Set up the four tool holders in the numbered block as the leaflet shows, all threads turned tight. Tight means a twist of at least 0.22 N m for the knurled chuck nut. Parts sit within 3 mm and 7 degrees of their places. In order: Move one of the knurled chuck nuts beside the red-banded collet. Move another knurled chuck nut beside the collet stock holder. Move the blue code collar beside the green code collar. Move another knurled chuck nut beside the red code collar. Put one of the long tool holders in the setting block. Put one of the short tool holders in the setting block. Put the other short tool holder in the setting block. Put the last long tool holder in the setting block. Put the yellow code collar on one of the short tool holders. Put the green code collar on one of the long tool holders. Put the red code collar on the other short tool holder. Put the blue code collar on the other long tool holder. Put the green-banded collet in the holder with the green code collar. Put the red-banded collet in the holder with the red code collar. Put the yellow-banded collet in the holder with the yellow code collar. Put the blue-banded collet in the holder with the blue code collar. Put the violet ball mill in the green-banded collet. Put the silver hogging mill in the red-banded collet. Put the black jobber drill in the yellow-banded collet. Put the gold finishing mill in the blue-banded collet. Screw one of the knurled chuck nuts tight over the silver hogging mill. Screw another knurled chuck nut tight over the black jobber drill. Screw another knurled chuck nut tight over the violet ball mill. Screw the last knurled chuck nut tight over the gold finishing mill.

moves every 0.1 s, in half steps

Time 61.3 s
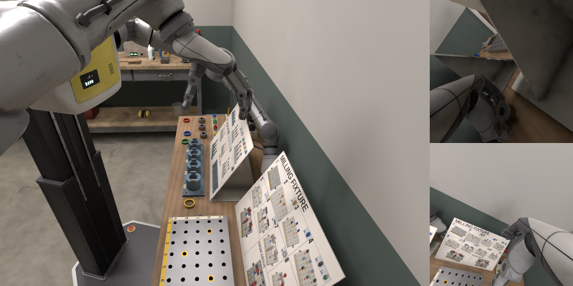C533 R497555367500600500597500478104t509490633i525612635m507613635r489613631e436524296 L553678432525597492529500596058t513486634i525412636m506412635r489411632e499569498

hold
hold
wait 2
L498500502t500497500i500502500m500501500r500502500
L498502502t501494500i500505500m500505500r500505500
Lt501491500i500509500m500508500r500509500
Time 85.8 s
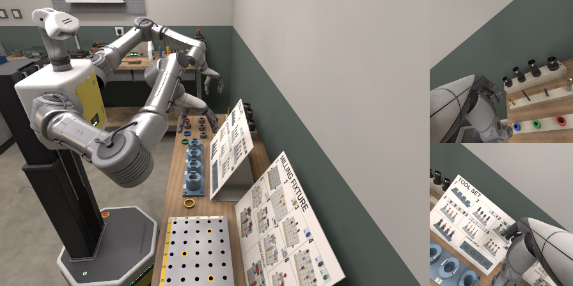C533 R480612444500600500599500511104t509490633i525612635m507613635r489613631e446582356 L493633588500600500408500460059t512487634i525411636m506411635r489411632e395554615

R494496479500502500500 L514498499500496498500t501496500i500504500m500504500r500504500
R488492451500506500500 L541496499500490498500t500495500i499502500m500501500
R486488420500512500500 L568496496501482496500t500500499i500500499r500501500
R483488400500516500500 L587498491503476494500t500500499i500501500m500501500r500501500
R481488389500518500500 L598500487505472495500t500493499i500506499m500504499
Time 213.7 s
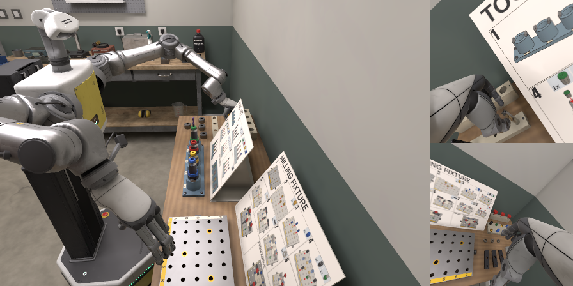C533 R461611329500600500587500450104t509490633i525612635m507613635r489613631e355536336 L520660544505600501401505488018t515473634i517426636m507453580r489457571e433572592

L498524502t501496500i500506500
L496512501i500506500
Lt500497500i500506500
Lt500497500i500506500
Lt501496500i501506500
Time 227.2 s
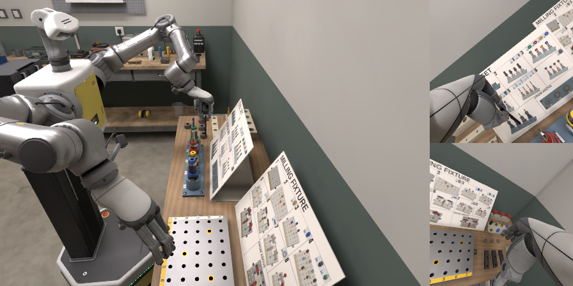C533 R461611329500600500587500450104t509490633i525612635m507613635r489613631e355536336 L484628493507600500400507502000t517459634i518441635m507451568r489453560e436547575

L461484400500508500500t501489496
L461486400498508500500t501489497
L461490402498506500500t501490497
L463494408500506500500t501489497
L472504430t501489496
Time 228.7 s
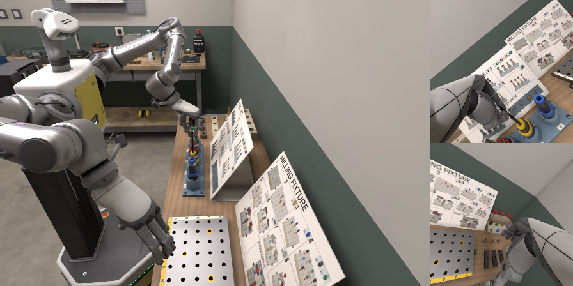C533 R461611329500600500587500450104t509490633i525612635m507613635r489613631e355536336 L473630463507600499401507509000t517459634i518441635m507451568r489453560e446547547

L498510502t500489497
Lt500489497
Lt500489496
Lt500489496
L496500501t500489496
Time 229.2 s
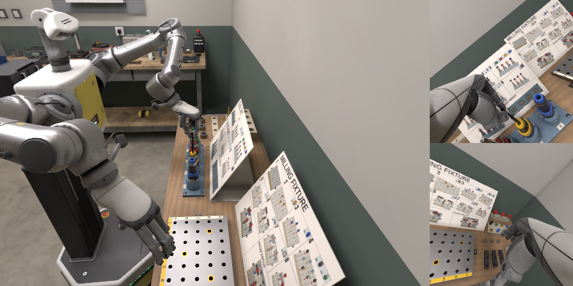C533 R461611329500600500587500450104t509490633i525612635m507613635r489613631e355536336 L473631464507600499401507509000t517459634i518441635m507451568r489453560e446548547

L498510502t500489496
L498522502t500489496
L500528502t500489497
L498528502t500489497
L498522502t500489497
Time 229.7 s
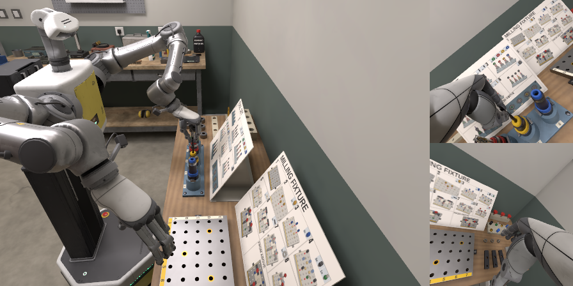C533 R461611329500600500587500450104t509490633i525612635m507613635r489613631e355536336 L473638463507600499401507509000t517460634i518441635m507451568r489453560e448552546

L498514502t500489496
Lt500489496
Lt500489496
Lt500489496
Lt500489496
Lt500492497i501508497
L498498502500498498500t500497499i500503499
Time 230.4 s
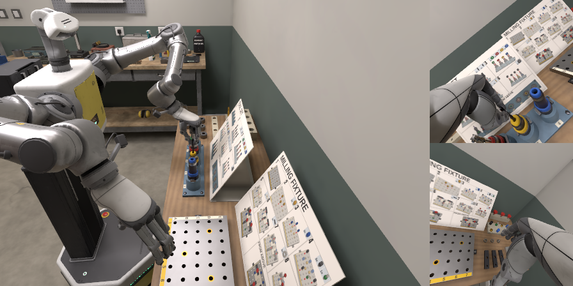C533 R461611329500600500587500450104t509490633i525612635m507613635r489613631e355536336 L473639463507600499401507509000t517460634i518441635m507451568r489453560e448553545

Lt500501500i500499500
L496498501500498500500
L498498502i500499500
Lt500501500i500499500
L498498502t500503500i500497500
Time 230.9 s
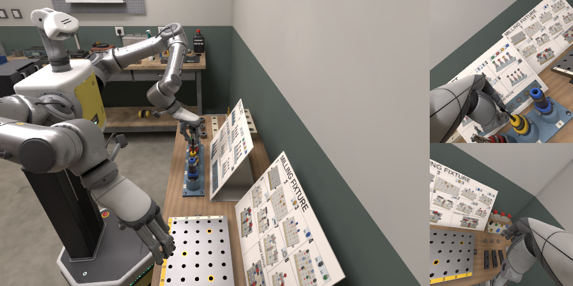C533 R461611329500600500587500450104t509490633i525612635m507613635r489613631e355536336 L473639463507600499401507507001t517462634i518438636m507451568r489453560e448553545

L498494502t499507500i499493500m500501503r500501503
L498488502t499509500i499490500r500501506
L498472502t498511500i499488500m500501508r500501506
L497458504t499507500m500500505r500501506
L501456514r500502505
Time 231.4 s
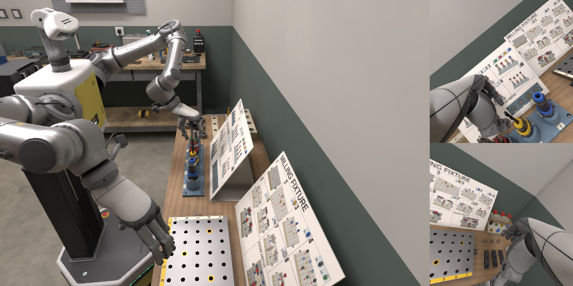C533 R461611329500600500587500450104t509490633i525612635m507613635r489613631e355536336 L473633464507600499401507507019t515474634i517425635m507452575r489455568e447550546

L507464532m499500502
L515478562500498500500m499500502r500501502e481484551
L523492587500496500500m500500502
L529500603500494500500m500500502
L530508607500494500500m500500502
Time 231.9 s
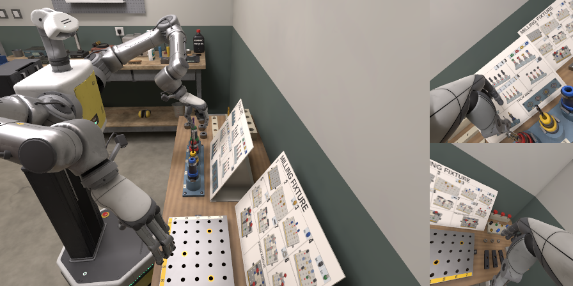C533 R461611330500600500587500450104t509490633i525612635m507613635r489613631e355536336 L479629483507600500400507504020t514475634i517424636m507453578r489456571e442546562

L532510607500494500500m500500502
L530514605m500500502
L530514607500496500500
L530514607500494500500
L532516607500494500500
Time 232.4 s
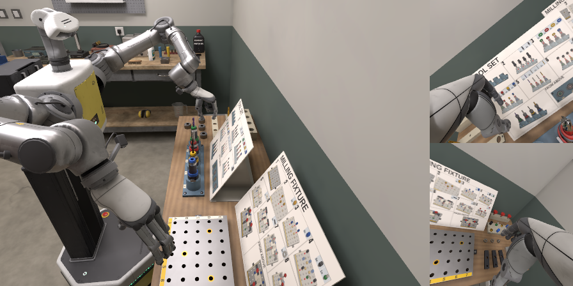C533 R461611329500600500587500450104t509490633i525612635m507613635r489613631e355536336 L487633508507600500400507501020t514475634i517424636m507453580r489456571e431551585

L532516607500494500500e457514559
L530518607500494500500
L530518607500494500500
L530518607500494500500
L530518607500494500500
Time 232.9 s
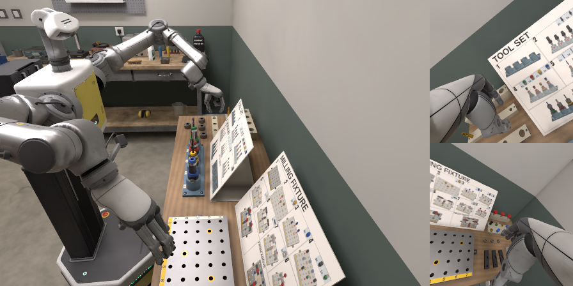C533 R461611329500600500587500450104t509490633i525612635m507613635r489613631e355536336 L497638538506600500400506495020t514475634i517424636m507453580r489456571e420555600

L530518607
L530518605500496500500e470514529
L530520605500494498500
L530520605500494498500
L528522606500494500500
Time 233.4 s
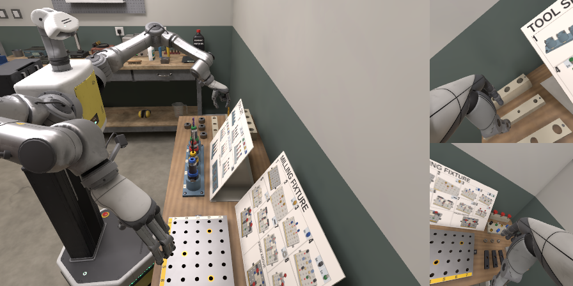C533 R461611329500600500587500450104t509490633i525612635m507613635r489613631e355536336 L506644565506600500401506491020t514475634i517424636m507453580r489456571e412560608

L530520607500494500500
L530522605500494498500
L528524605500494498500
L527528600
L526532594500496498500
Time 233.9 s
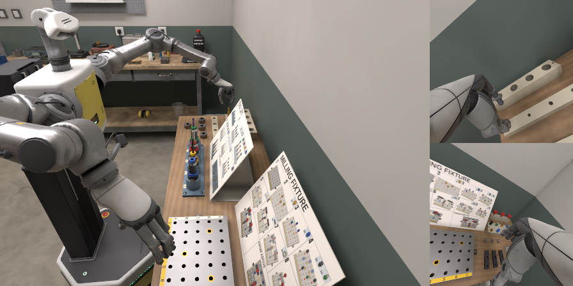C533 R461611330500600500587500450104t509490633i525612635m507613635r489613631e355536336 L513650590506600500401505487020t514475634i517424636m507453580r489456571e409568612

L520536573500496498500
L512534547
L504520521502498498500
L501506506
hold
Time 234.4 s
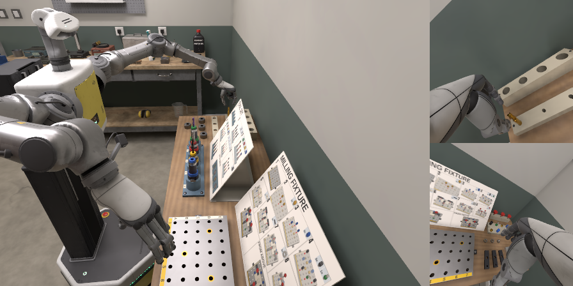C533 R461611330500600500587500450104t509490633i525612635m507613635r489613631e355536336 L517657601506600501401506484020t514475634i517424636m507453580r489456571e410575613

L498498500500500500500
hold
hold
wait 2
L496496497
L499496496
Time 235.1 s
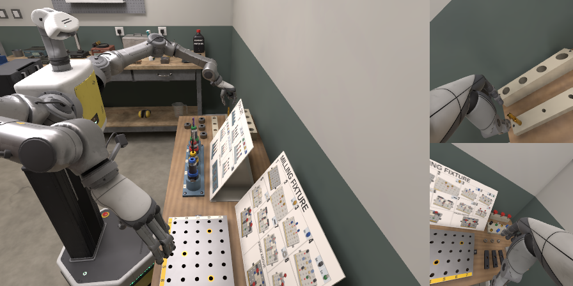C533 R461611330500600500587500450104t509490633i525612635m507613635r489613631e355536336 L517657601506600501401506484020t514475634i517424636m507453580r489456571e410575613

L498498498
hold
hold
L498518500t501497500i500504500e507506495
L498536500t501496500i500505500e514514492
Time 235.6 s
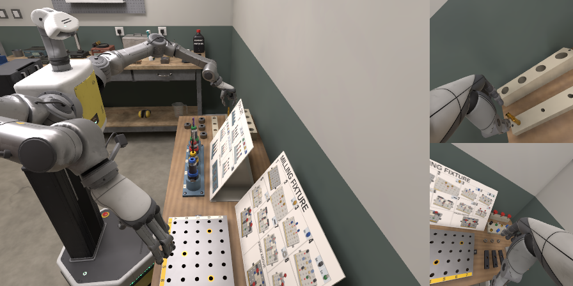C533 R461611330500600500587500450104t509490633i525612635m507613635r489613631e355536336 L517659601506600501401506484018t515473634i517425636m507453580r489456571e411575612

L498542500t501496500i500505500
L498538502t501496500i500505500
L498524502i500505500
L496512499t500497500i500506500
L498502500t500497500i500506500
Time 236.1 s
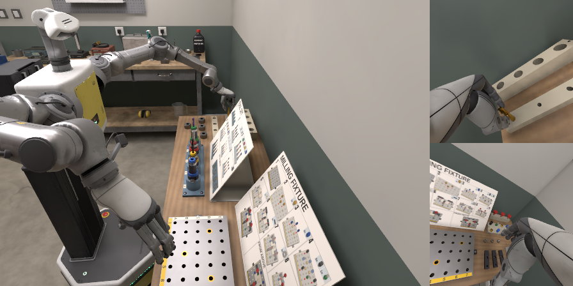C533 R461611330500600500587500450104t509490633i525612635m507613635r489613631e355536336 L517666601506600501401506484008t516468634i517434636m507453580r489456571e413579611

Lt500497500i500506500
Lt501496500i501506500
Li501506500
Lt501496501i501506500
Lt500498499i500504498
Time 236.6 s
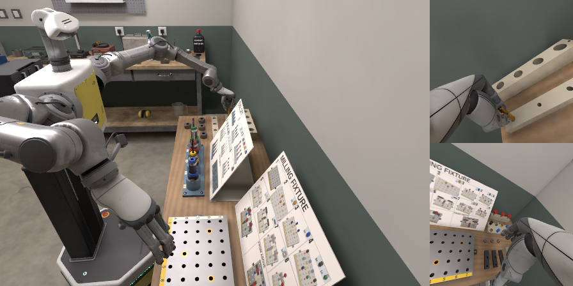C533 R461611330500600500587500450104t509490633i525612635m507613635r489613631e355536336 L517666601506600501401506484002t516465635i517440637m507453580r489456571e413579611

Lt500492497i501509496m500500498r500500498
Lt501486495i502513494m500500496r500500497
L498492500t501485495i502513495r500500497
L498468500t501486496m500500497r500500497
L498442500t501486496m500500497r500500497
